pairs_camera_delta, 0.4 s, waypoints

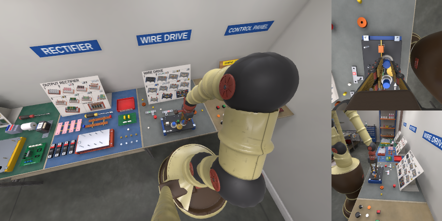R 143 79 858, 0 51 86, 27 83 -49, 24. Base. Camera 1730, 0 -51 -86

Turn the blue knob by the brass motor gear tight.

position x=-1 y=+0 z=+0 rotation rx=-0.1 ry=+24.6 rz=+41.4 grip=-8 | base forward=+0 left=+0 turn_left=+0.0
